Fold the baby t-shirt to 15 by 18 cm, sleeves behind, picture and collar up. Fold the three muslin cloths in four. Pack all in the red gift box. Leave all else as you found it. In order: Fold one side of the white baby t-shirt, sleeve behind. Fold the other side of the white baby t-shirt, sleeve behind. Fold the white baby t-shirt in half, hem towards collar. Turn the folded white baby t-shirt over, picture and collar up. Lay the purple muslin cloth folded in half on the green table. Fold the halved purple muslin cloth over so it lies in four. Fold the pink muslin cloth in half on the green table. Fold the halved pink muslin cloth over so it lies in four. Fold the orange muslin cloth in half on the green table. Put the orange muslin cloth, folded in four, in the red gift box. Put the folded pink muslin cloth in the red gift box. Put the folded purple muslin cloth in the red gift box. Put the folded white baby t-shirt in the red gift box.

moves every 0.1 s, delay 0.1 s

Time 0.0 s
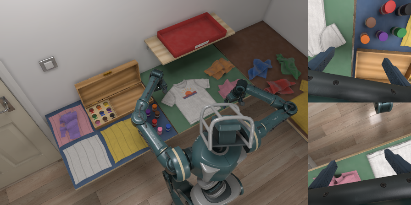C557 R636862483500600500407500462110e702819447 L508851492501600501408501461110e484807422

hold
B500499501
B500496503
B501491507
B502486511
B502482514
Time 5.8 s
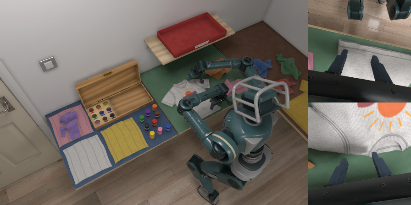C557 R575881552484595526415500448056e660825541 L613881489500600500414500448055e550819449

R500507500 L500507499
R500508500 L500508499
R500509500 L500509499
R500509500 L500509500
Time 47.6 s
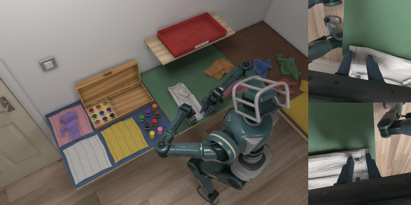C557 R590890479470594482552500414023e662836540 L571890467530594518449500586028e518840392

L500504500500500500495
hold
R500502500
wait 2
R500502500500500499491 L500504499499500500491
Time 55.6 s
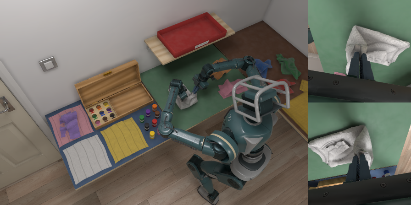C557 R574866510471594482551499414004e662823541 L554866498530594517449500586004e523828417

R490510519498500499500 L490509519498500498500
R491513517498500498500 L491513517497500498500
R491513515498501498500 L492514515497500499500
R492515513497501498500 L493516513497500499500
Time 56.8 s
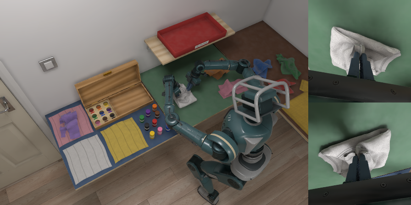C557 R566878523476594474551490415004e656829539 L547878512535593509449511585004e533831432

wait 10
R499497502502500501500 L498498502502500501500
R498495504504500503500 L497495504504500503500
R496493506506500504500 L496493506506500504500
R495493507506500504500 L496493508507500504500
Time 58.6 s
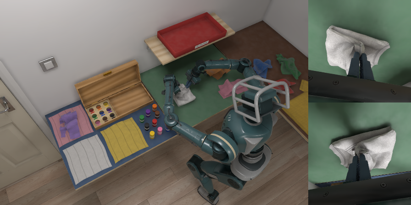C557 R564875527469594485551503414004e657827540 L544875516528594520449497586004e531829430

R495506508501500501500 L495506508501500500500
R495508508 L496507508
R496507506 L496507506
R497505504 L497506504
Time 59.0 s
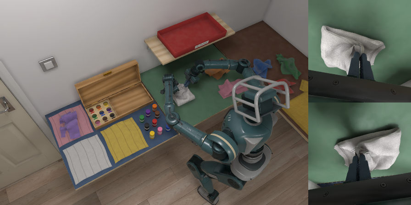C557 R562877531468594486551505414004e655828539 L542877520528594521449495586004e533830433

R498503502 L499504502
hold
hold
hold
R501502500 L500502499
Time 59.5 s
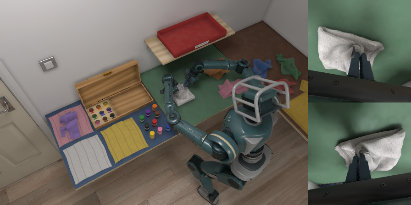C557 R561879532468594486551505414004e655829539 L542879520527594521449495586004e534831434

R502504499 L501504498
R502506498499500499500 L501505498499500500500
R502505498 L501505498
R501503499
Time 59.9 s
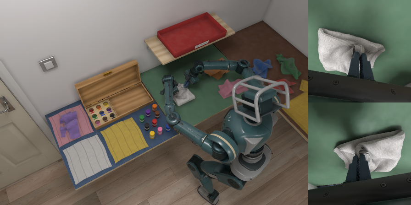C557 R562880531469594486551504414004e655830539 L542880520527594521449496586004e534831434

hold
hold
R500500500500500500520 L499500500500500499520
hold
hold
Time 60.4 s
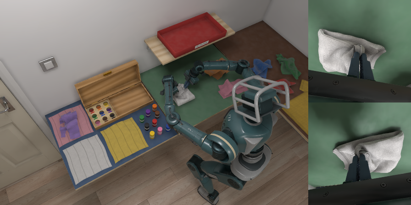C557 R562881531469594486551504414004e655830539 L542881519528594521449496586004e534832434

hold
hold
hold
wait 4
R496501507502500501500 L496500507502500502500
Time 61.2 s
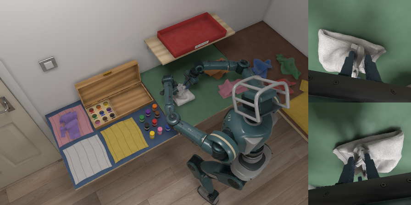C557 R562881531469594486552504414024e655830539 L542881519528594520449497586024e534832434

R492501514504500503500 L492501514505500503500
R489501518507500504500 L489501517507500504500
R490499517508500505500 L489500516507500505500
R494494510507500505500 L492495510507500505500
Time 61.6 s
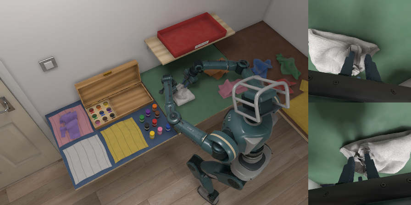C557 R559881536466594491551510415024e654830539 L539881524525593526449490586024e536832435

R500490504506500504500e507492503 L496489503507499504500
R503483499506500504500e509488504 L498483497506499503500
R505479497504500503500 L500479493504500503500e487490486
R507482494 L502482491
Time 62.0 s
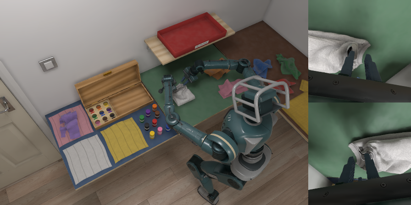C557 R558877539460592500550522416024e656827540 L537877526519592535450478584024e533831432

R509488491499500499500 L505489488499500499500
R512494486497500497500 L508494484497500497500
R514495482496500497500 L510494480496500497500
R515495480495500497500 L512495477495500497500
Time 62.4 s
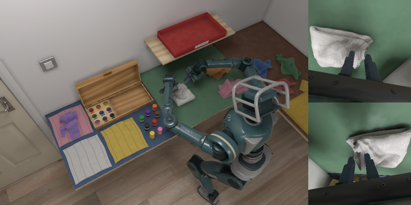C557 R561871536460592500550522416024e660825541 L538872522519592536450478584024e529829427

R515496479494500497500 L512496476494500497500
R515498479494500496500 L512498478494500497500
R514500480495500497500 L512500480495500497500
R513503481495500497500 L512503481495500496500e495500490
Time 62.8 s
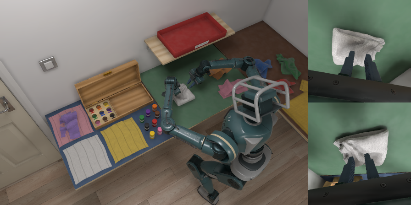C557 R568869526465593493551513415024e663825541 L544869511523593528449487585024e525828422

R512506483495500497500 L511506482495500496500
R511510484495500497500 L510510483495501497500
R510512485496500497500 L510513484495501497500
R508511487497500498500 L508511488496500498500
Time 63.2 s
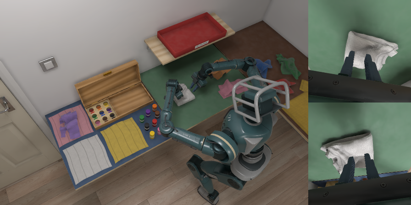C557 R573872518468594486551504414024e665826541 L548872503527594521449495586024e524829418

R506509491497500498500 L506508492
R503505496 L503505496499500499500
hold
hold
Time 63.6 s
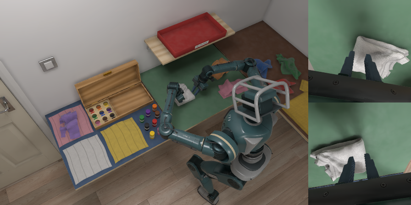C557 R576875514471594482551500414024e666828541 L551876499529594518449500586024e523832416

hold
R500502498502500501520 L501502500501500502520
R499504497505500502500 L502504500503500504500
R499507497507500502500e498497500 L502507500505500505500
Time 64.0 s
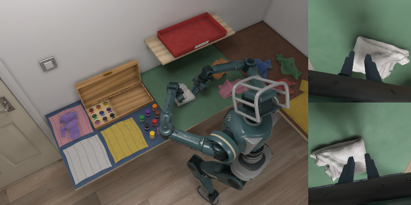C557 R576876514470594483551501414029e666828541 L551876500529594518449499586026e523832416

R499509496507500502500 L502509501505500505500
R499509497505500502500 L503510501504500504500
R499510497504500501500 L503509500503500503500
R499510499 L501509500
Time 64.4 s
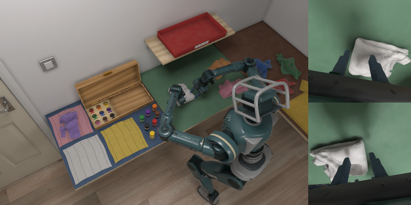C557 R575879513468594492551510415044e665828541 L552879500523594524449491586044e522833414

R500510499 L500510500
R500510500 L501510501
R500510500 L501510500
R500510500 L500510500
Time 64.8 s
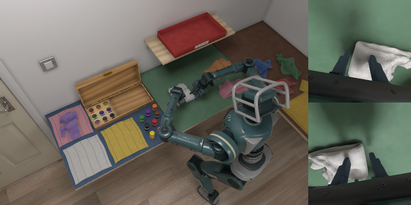C557 R575883512468594494551512415044e665830541 L552884500521594526449488585044e522835413

R500510500 L499510500
R500510500 L500509500
R500510500 L501509500
R500508500 L500508500
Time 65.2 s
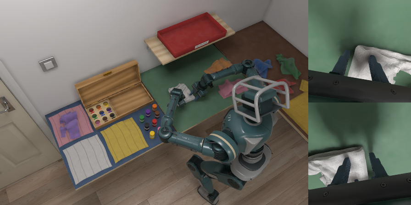C557 R575888512468594494551512415044e664832541 L552888500521594526449488585044e523837413

R500505500 L500506500
R500503500
hold
hold
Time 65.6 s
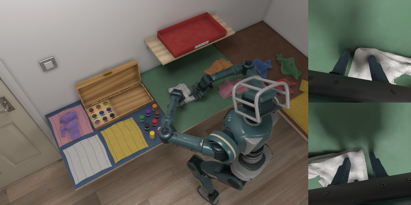C557 R575890512467594495551513415044e664833540 L553889500521594526449487585044e523838413

hold
R500502501499500500484 L500503500499500500484
hold
R500502500500500499500
hold
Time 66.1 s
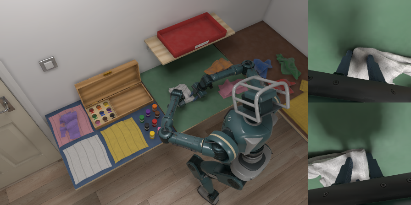C557 R575890512467594494551513415029e665833540 L552889500520594527449487585030e523838413

L500504498499500500497
R501502500
hold
hold
hold
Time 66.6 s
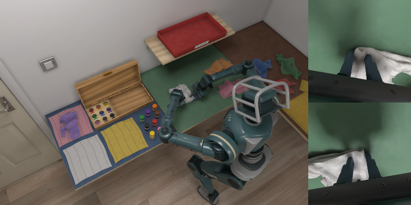C557 R575890512467594495551513415028e664833540 L552889500520594527449486585026e523838413

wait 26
R500502499499500500490 L500504499499500499490
R500502499499500500490
R501502500500500499490
R501503500
hold
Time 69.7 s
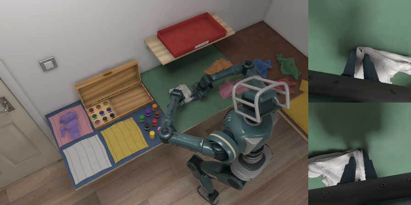C557 R575890512467594495551513415016e665833540 L552889500521594527449486585017e523838413

hold
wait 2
R501503499499500499492 L500505498498500500491
R501503499499500499492 L500505498498500500491e500497502
R501503500499500499494 L500505498498500500494
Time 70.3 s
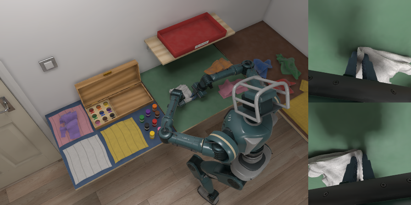C557 R575889512467594495551513415010e664833540 L552889500520594527450487585009e523838413

R501503500499500499495 L500505499499500499495
hold
hold
R501504500
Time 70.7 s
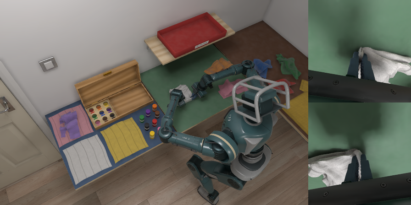C557 R575889512467594494551512415007e664833540 L552889500521594527450487585007e523837413

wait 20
R501497499500500500500 L501499498499499500500
R502490498501500500500 L502492496
R503482497 L503483495500500501500
R503475496501500500500e500485502 L503475494
R503473495 L504473494
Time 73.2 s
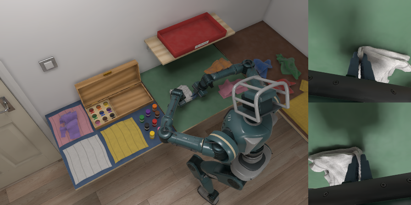C557 R575885511467594495551513415007e665831541 L553885499520594527449487585006e522836412

R504474494 L504474493500500500500
R505475492 L505475491
R506475490499500500500 L506476489499500499500
R507476489499500499500 L507476488
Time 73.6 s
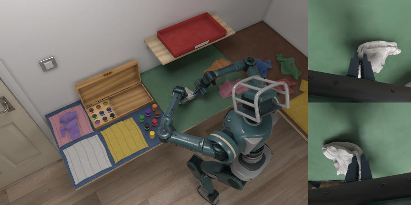C557 R577874509467594495551514415007e665825541 L555874496520594527449486585006e520831410

R509477488498500499500 L508477487498500499500
R509477485498500499500 L508477485497500499500
R510478484498500498500 L510478484497500498500e498487496
R510480483497500498500 L510480484497500498500e497487493
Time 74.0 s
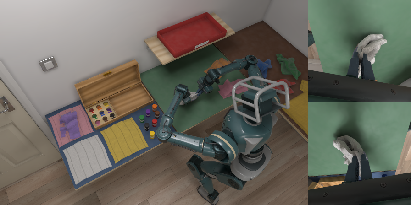C557 R580864503468594493551511415007e665821542 L558864490521595525449489585006e519826408

R511483483497500498500 L510482483497500498500
R512484483498500498500 L511483483497500499500
R512485482498500498500 L511485482497500499500
R512486481498500499500 L512486480498500498500
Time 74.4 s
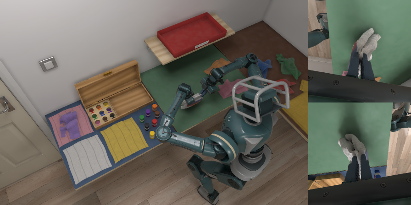C557 R585855496471595490551506414007e664817541 L563856483523595521449494586006e518821406

R513487480497500499500e498489498 L512487479498500498500
R513488479497500498500 L513488478497500499500
R513490479 L513489479497500499500
R511493482498500499500 L511492482498500498500
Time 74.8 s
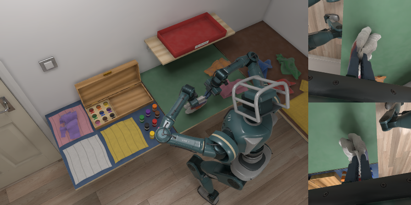C557 R590850487472595486551502414007e663813541 L568850474525595518449497586006e517819402

R508495487 L507495487
R504498494499500499500 L504498494499500499500
R502499499 L501500498499500500500
hold
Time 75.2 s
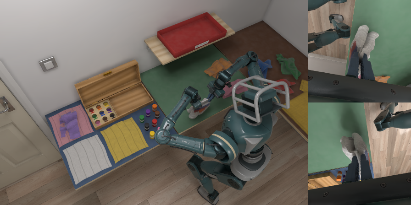C557 R593847481473595485551500414007e662811541 L571847468527595517449499586006e517818400

hold
R500500500
hold
hold
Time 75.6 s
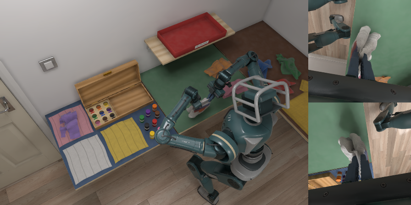C557 R594847481474595484551500414007e662811541 L571848468527595516449500586006e517818400

hold
hold
hold
hold
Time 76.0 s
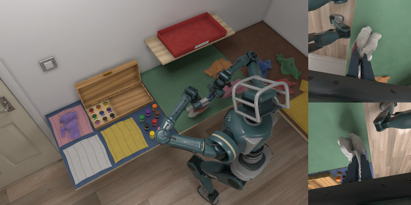C557 R594847481474595484551500414007e662811541 L571848468527595516449500586006e517818400

hold
hold
hold
hold
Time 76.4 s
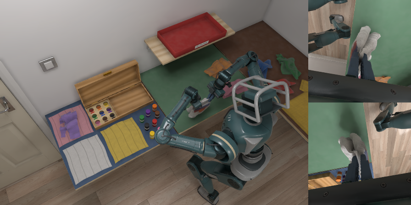C557 R594847481474595484551500414007e662811541 L571848468527595516449500586006e517818400

hold
hold
hold
R498503503497500498500 L498503503497500498500
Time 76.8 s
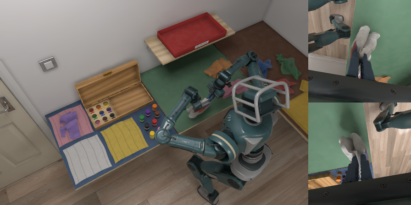C557 R594847481474595484551500414007e662811541 L571848468527595516449500586006e517818400

R496506507494500496500 L496506507494500496500
R493510512492500495500 L493510512491500495500
R492512514491500495500 L491512514490500495500
R490513516491500495500 L490513515491500495500
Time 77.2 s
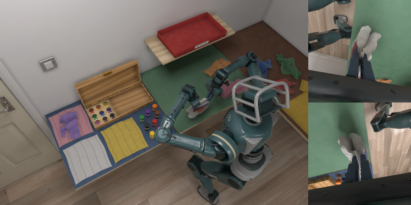C557 R592850484478595477551491415007e663815541 L570850471531595509449509586006e518820404

R490512516493500495500 L490512515493500496500
R490511516494500496500 L490511516494500496500
R490510516494500496500 L490510516494500496500
R490509517495500497500 L490510517495499497500e506501516
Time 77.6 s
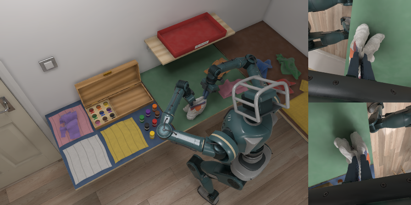C557 R588855491484593466550478416007e663820541 L566855478537593498450522584006e520823411

R489509517496500497500 L489510517496499498500
R490509517497500498500 L489509517497500498500
R490511517498500498500 L490510516497500499500
R490511516 L490511515
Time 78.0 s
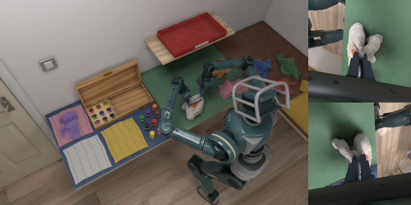C557 R583859498488591460549470418007e662824541 L561859485541591492451530582006e523824418

R490512515 L490512515500500500500
R491513515 L490513515
R491513515 L491513515
R491513515e497503499 L491514514
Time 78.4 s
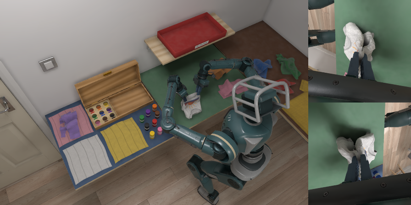C557 R579864505489591459549469419007e659826540 L557864492542590491451531582006e526826423

R491515515e497502499 L491515514
R491515514501500501500 L491515514501500501500
R492515514 L492515514
R492515513 L492515513501500501500
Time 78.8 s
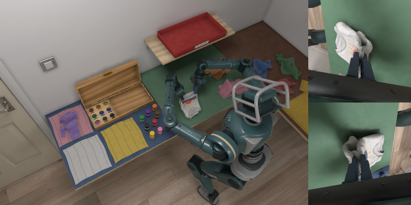C557 R576870511489591460549470418007e657828540 L554871498542591491451530582006e529828428

R492516513501501501500 L492516512
R492516513 L492516512501500501500
R493516513502500501500 L492517513502500501500
R492516512502500501500 L492517512502500502500
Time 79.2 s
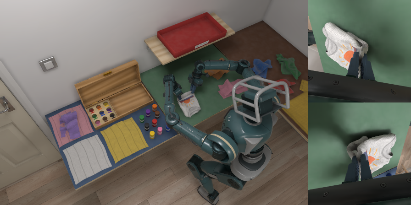C557 R572877517487591461549471418007e655831539 L550877503541591493451529582006e533830433

R493516511502500501500 L493516511502500502500
R495514509502500501500 L494513509
R497509507502500501500 L496509506501500501500
R498504503 L498505503
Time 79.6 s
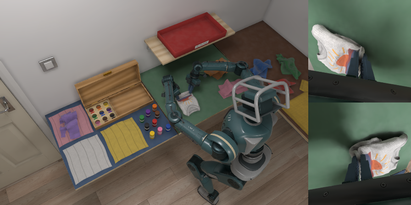C557 R570884521486592463550475417007e653833538 L547884508539592495451525583006e537832437

hold
hold
hold
R502494499501500501500 L501493498502500501500
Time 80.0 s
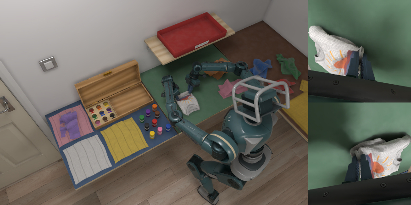C557 R569885522486592464550476417007e653834538 L547885509538592496451524583006e538832437

R503486496503500502500 L503486495503500501500e487492487
R504478493504500502500 L504478492504500502500
R506474490504500502500 L505475491504500502500
R507473489503500502500e508486504 L506473490503500502500
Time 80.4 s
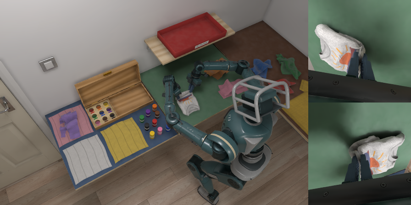C557 R570878520483593469551481416007e655831539 L548878507536593500450519585006e533830433

R507473488502500502500e509484504 L508473488502500502500
R508474487501500501500 L508474487
R509474486501500500500 L508473486501500500500
R510472485 L509472485e492487488
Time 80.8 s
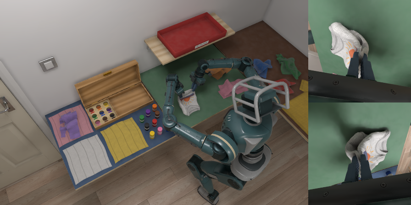C557 R573867514481594472551485415007e659825540 L551867502534594503449515585006e528826426

R510472485 L510472484e493485489
R510474484500500500500 L510474484500500500500
R511476483 L510476483
R511478482 L511479482
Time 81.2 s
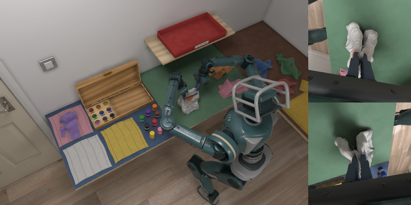C557 R578855508481594472551485415007e660820541 L556855495534594504449514585006e524820421

R512482481500500500500 L512481481500500500500
R513487480 L512487480
R513491479 L513491479
R514494478499500499500 L514494477498500499500
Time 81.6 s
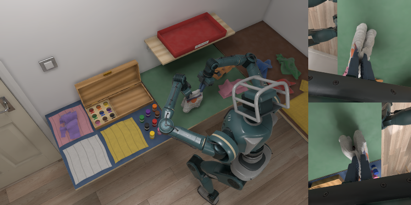C557 R583848499480594473551486415007e662816541 L561849486533594505449514585006e522818416

R515495477497500498500 L514495476497500498500e495497486
R516496475496500498500 L515496475496500497500
R517497474495500497500 L516496474495500497500
R517498473495500496500 L517497473494500497500
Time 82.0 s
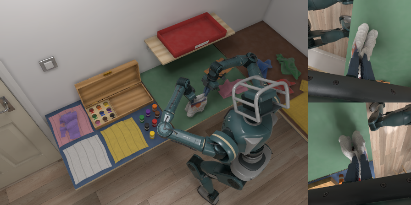C557 R588846490482594470550482415007e663816541 L566847477535594502449517585006e520817410

R517498474494499496500 L516499473494500496500
R517499474494499497500e501500500 L516500474494500496500
R516501475494500497500e501500500 L515500475494500497500
R516503475494500496500e499502500 L515502475494500497500
